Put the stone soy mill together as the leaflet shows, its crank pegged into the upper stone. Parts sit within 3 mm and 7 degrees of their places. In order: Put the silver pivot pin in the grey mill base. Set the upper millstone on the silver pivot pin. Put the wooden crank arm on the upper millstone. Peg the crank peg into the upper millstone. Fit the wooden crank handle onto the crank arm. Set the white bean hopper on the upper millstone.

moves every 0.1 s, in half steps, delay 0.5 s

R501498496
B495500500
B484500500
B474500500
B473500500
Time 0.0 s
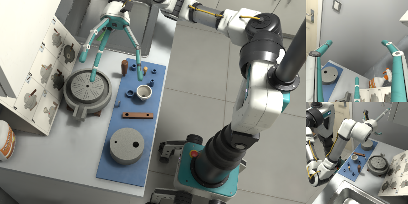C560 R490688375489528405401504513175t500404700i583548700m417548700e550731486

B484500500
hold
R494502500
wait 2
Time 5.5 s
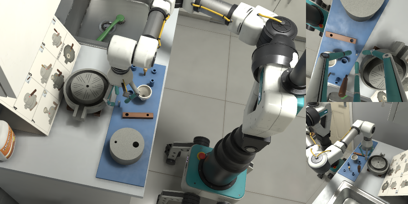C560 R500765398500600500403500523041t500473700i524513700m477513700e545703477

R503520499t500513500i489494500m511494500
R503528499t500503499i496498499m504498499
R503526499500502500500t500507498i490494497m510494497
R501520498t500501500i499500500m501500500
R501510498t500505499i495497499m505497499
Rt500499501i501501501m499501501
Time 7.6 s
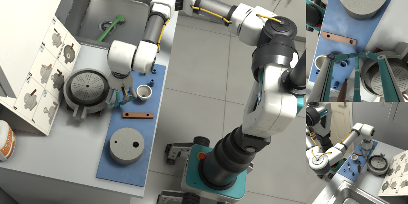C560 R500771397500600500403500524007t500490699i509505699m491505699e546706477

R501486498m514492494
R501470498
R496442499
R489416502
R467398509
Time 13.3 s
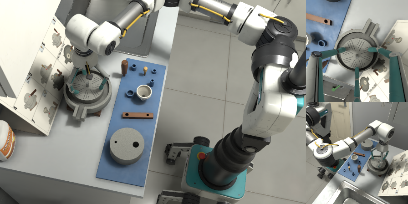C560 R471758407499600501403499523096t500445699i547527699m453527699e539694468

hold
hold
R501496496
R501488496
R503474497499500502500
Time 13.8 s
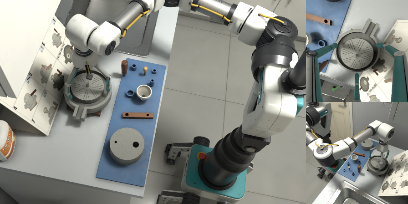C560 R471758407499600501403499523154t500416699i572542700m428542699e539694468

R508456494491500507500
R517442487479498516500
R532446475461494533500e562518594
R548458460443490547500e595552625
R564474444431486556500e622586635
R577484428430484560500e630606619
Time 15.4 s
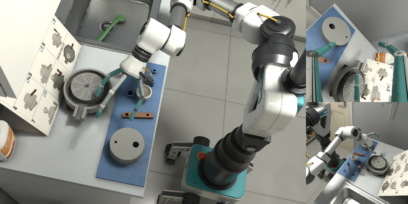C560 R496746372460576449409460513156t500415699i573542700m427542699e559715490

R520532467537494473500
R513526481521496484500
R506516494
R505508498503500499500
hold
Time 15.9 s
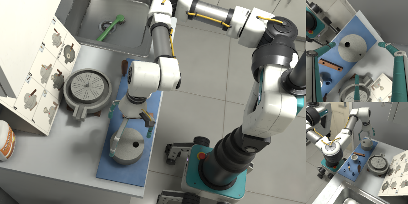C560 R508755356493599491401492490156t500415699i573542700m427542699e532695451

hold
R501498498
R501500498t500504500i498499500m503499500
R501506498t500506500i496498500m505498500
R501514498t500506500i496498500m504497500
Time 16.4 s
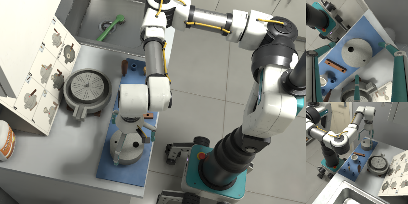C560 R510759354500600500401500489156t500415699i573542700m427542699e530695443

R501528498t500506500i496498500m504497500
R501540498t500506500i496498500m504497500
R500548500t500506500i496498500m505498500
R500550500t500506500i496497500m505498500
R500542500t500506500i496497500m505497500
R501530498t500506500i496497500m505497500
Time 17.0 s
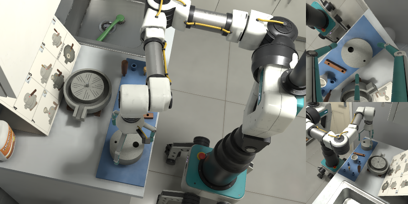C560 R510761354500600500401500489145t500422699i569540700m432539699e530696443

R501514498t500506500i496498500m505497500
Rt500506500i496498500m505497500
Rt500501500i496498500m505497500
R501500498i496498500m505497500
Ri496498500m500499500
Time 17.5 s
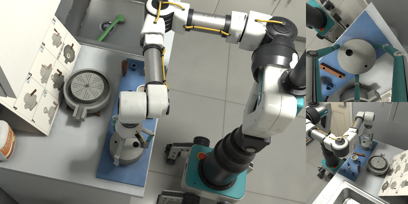C560 R509771354500600500401500489127t500433699i563536700m439535699e530702444

Ri496497500
Rt500509501i491495501m510494501
Rt500527499i469482498m534481497
Rt500544495i449471491m554470490
Rt500549493i442466486m560465485
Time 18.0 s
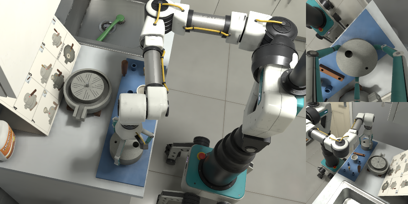C560 R509772355500600500401500489115t500435699i555532700m445532699e531702444

Ri442466486
Rt500547493
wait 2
R499490497
R498482499
R494468506500508500500
R486452516500518500500
R474438531500532500500e504464525
R465426545500544500500e508462532
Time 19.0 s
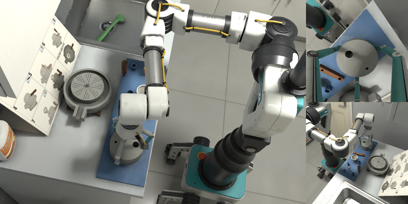C560 R510772355500600500401500489113t500438699i554532700m446532699e531702444

R458428557500554500500e510464538
R454434564502558501500e512468543
R453442566502562501500e513472541
R451446565502562501500e513474536
R451446565501562503500t500545494i441466486m559463485e513474536
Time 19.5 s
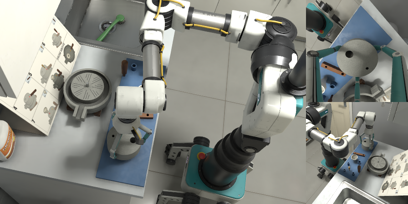C560 R504763361501600500400501509113t500439699i555533700m446533699e531698448

R451450565501562503500e513474534
R451452565501562503500e514476533
R451454565502562501500m558464486e513476528
R451456565502562501500e511478523
R453460566502562501500e513480524
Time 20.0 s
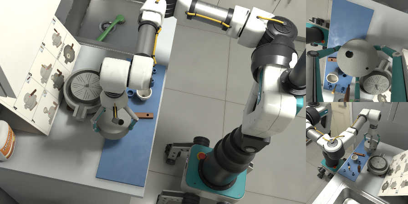C560 R495754374500600500413500548112t500439699i554533700m446533699e534692456

R451462565501562503500e512482521
R453464566501560503500e510482519
R454470564501560503500e509488516
R454480562502558501500e507492511
R462492552502550501500e506498508
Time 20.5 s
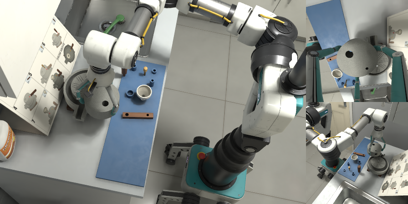C560 R482747391500600500448500586112t500439699i554533700m446532699e537688463

R471500540502540501500e501502503
R483506524501526503500e502508505
R492508512e501508503
Re501506503
R503494499t500546494i442465486m559465486
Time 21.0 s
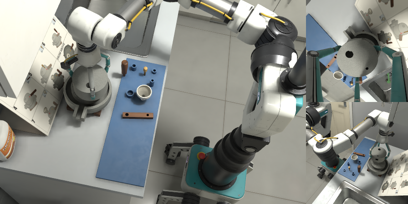C560 R472744405500600501488499599112t500439699i554533700m446532699e539686466

hold
hold
hold
hold
hold
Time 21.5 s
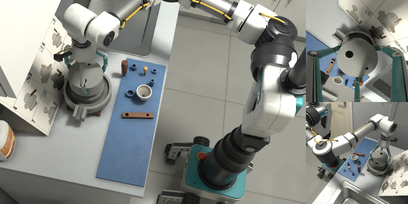C560 R470748407500600501497499600112t500439699i554533700m446533699e539688467

R506486496
hold
hold
R503486497500502500500
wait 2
R503488497
R503490497
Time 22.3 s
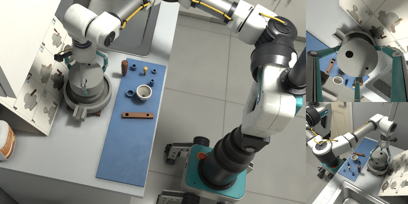C560 R470747407499600501497499600112t500439699i554533700m446533699e539688467

hold
R504492495500498500500
R504492495
R504494495
R503494497
R503494499
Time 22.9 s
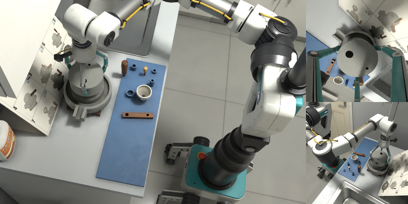C560 R470748407500600501498499600112t500439699i554533700m446533699e539688467

R503496499
R503498499
R503500497
R503500497
R505500498
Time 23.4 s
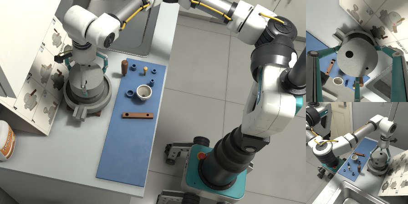C560 R470749407500600500497500600112t500439699i554533700m446533699e539689467

R505500498
R503502497e499504497
R503500497e499502497
R503498497e499502497
hold
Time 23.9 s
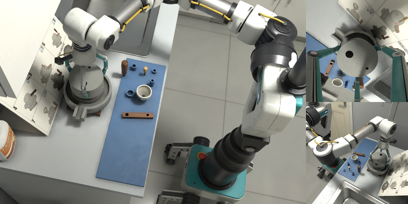C560 R470752407500600501497499600112t500439699i554533700m446533699e539690468

hold
R503498499t500535497i455474493m546473492
Rt500512500i484491500m516491500
Rt500499500i501500500m499500500
Rt500499500i501500500m499501500
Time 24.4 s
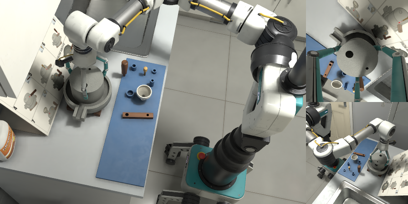C560 R471754407500600500497500600112t500439699i554533700m446533699e539691468

Rt500499500i501501500m499501500
Rt500499500i501501500m499501500
Rt500494500i504502500m496502500
Rt500489500i508504500m493503500
Rt500493501i506502500m495502500
Rt500498501i502500500m498500500
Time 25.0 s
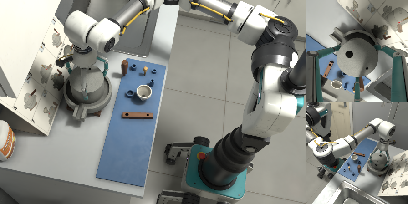C560 R471754407500600501497499600119t500436699i557534700m443534699e539691468

R501496496
R501488496t500501500
R501478496
R503460497
R503448497e501470498
R503448499
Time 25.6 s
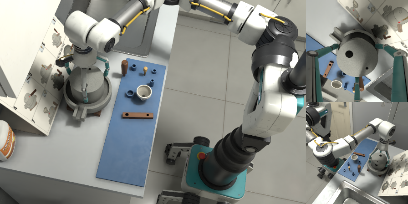C560 R471754407500600501497499600133t500427700i563537700m437537699e539691468

R501458498
R501474498
hold
hold
hold
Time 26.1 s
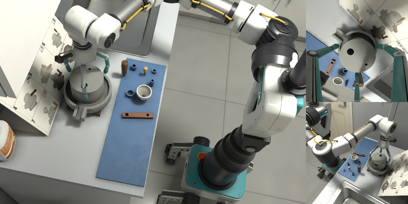C560 R471746407500600501497499600133t500427700i563537700m437536699e539687467

R503498497
Rt500503500i498499500m502498500
R503494497t500508500i494496500m507495500
R503488497497500501500t500512500i490494500m511494500
R507480498494500506500t500512500i490494500m511494500
R512474496488500510500t500512500i490494500m511494500
R521472495481500519500t500512500i490494500m511494500
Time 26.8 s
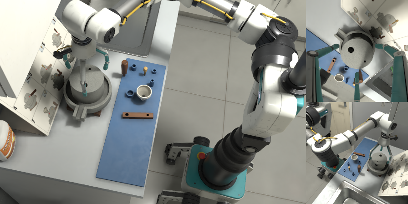C560 R471744407500600501497499600131t500428700i563537700m438536699e539685467

R530474494472500526500t500512500i490494500m511494500
R541480491464500534500t500512500i490494500m510494500
R553486489459500538500t500512500i490494500m510494500
R564496482455500541500t500512500i490494500m510494500
R572504477456500540500t500512500i489494500m510494500
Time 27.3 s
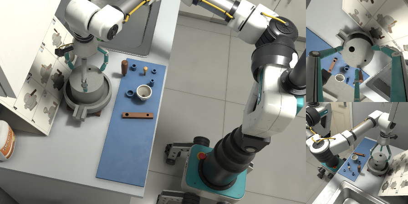C560 R472741406496600496497504600096t500446700i549528700m453527699e542685472

R579512469465500532500t500505500i489494500m510494500e597562579
R580518465479500522500t500505500i495497500m504498500
R578526460495500507500t500504500i495497500m503498500
R572534458511500493500t500510498i489494497m510494497
R564540457526500480500t500501500i498499500m501499500
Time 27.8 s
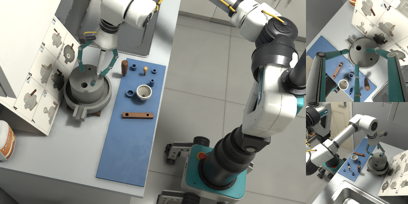C560 R480737402469590469492530595057t500467700i532519700m470517699e561697495

R557544459536500470500
R547544464541500468500
R539544469541502468500e416506413
R533544474541502468500e419586388
R528550474539502467500e430650364
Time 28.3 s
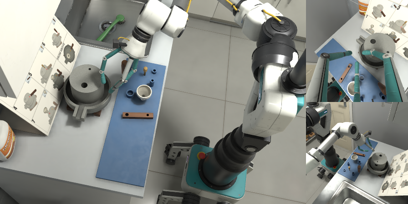C560 R497743394462586464490534593029t500478699i518511698m482510698e565703498

R523558476537500469500e450646367
R517560483531500473500e467588401
R512554490526500480500e480534442
R508548494517500487500e489512473
R506538496511500493500
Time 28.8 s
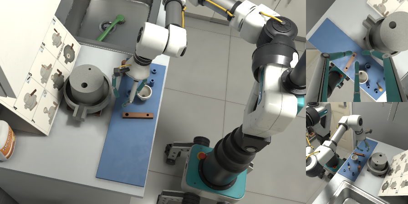C560 R506753390482598490495510599038t500475700i522513700m478512699e547711477

R506528496
R504518495
hold
hold
hold
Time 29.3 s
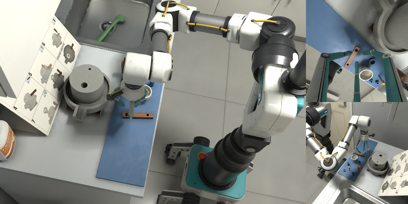C560 R510766388500600509496491600038t500475700i522513700m478512699e542723462

hold
R503504499
R503510499
R504522499502502501500
R503530499
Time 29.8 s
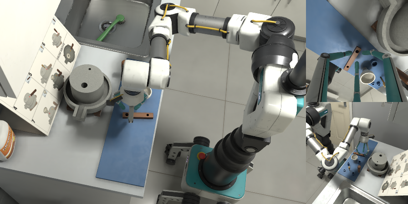C560 R510769388500599510496490599038t500475700i522513700m478512699e542724462

R503530499e508508507
R503522499e507500511
R501512498
hold
R501500498
hold
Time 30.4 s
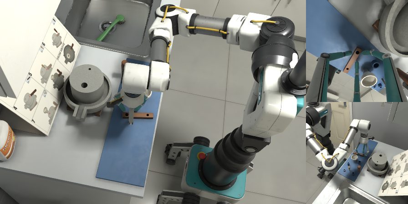C560 R511774388500599511496489599038t500475700i522513700m478512699e543726462

hold
hold
hold
R500500500
hold
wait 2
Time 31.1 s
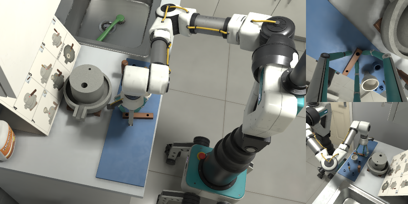C560 R511776388500599511496489599038t500475700i522513700m478512699e543726463

Rt500514500
hold
Rt500515499
Rt500518497
Ri499497500
Rt500513496i499494499m501494499
Rt500510497i499491499m501491499
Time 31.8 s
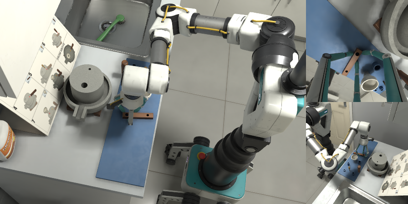C560 R511776388500599511496489599033t500485700i522515700m478514700e543726463

hold
Rm501492499
hold
hold
R501488498
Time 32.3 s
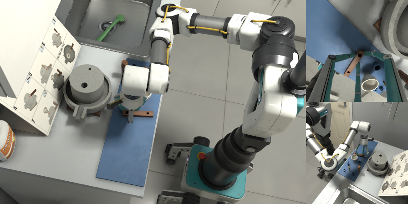C560 R511776388500599511496489599032t500490701i522518700m478518700e543726463

R501472498
R498444499500494500500e487454508
R497422503500486500500e482412521
R493404514499468497500e483368536
R491400526498450493500e494348547
R485410535499436491500e507346547
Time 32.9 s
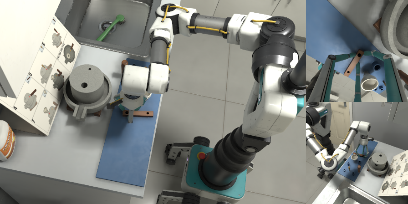C560 R511773388500599511496489599032t500489701i522517700m478517700e543725463

R484424539499428491500e519356543
R481440540497426490500e524390538
R481452540497424490500e524438534
R481464540497424490500e525456532
R481468540496422492500e524462528
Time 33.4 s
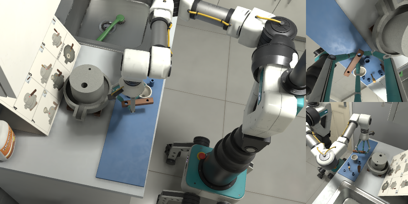C560 R509756393500599510470490595032t500489701i522517700m478517700e540699470

R481472540498422493500e522474527
R482476538498422493500e519490524
R482482538498422493500
R482482538498422493500
R481484540498422493500
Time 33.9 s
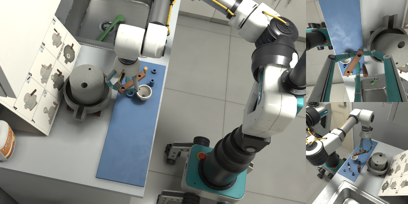C560 R504746402501600508423495564032t500489701i522517700m478517700e546682477

R481488540498422493500
R480490538498422493500e517506523
R482492538498422495500e519484519
R483492536498422495500e517480517
R482494538498422495500e519490519
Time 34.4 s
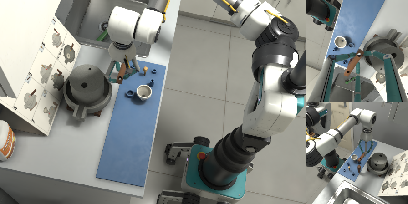C560 R500742412502600507400501504032t500489701i522517700m478517700e549681482

R480494538496422494500
R480496538496420494500
R480498538497422497500
R483500536497422497500
R481500536497422497500
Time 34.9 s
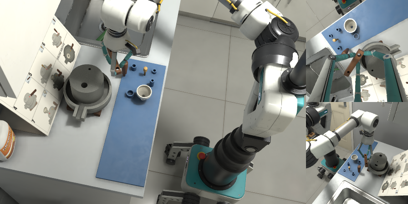C560 R496741419502600506412505453032t500489701i523517700m478517700e553679485

R482502534497422497500
R482502534497422497500e507510509
R481502536497422497500e507508509
R481502536497422497500e507508509
R482504534494422498500e506514508
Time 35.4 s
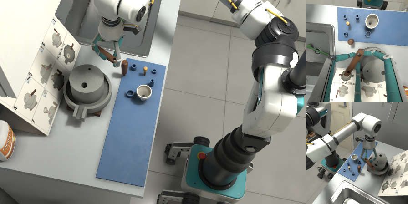C560 R492741428503600504453505412032t500489701i523517700m478517700e555683488

R480506531494420498500e504514506
R480508531494420498500
R480510531496422499500
R480510531496422499500
R481510529496422499500
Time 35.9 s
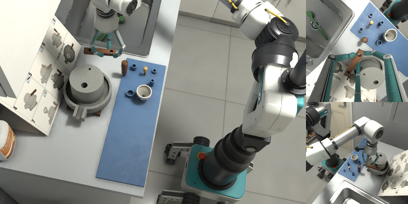C560 R487742436504600502510502401032t500489701i523517700m478517700e556685490

R480512527496422501500
R479514522494422500500e498510499
R478516520494422500500
R480520514496424501500
R481522506496432501500
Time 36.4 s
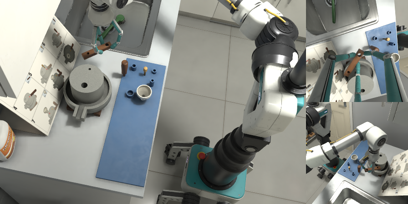C560 R483744443505600501564497423032t500489701i523517700m478517700e556688490

R485520495497450501500
R490516488498468499500
R494508487
R499502491
hold
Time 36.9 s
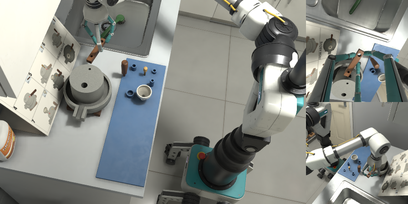C560 R477749448506600499596494474032t500489701i523517700m478517700e555690489

hold
hold
hold
R501496496
R502496494499500502500
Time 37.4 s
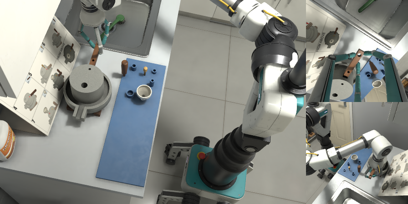C560 R476751446506600499599494484032t500489701i523517700m478517700e554692488

R501496492
R501496490501500503500
R501496490
R501498490
R501498490
R500498487
R499496485
R499496485
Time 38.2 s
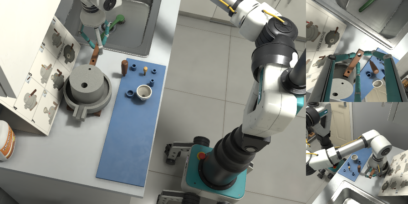C560 R476751445505600499599495484032t500489701i523517700m478517700e554692488

R499496485
R499498485
R500498483
R500498483
R500498483
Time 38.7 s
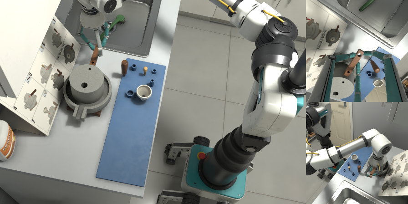C560 R476751443505600499599495484032t500489701i523517700m478517700e553692487

R499496485
R499496485
R499496485
R500498483e496494494
R500498483
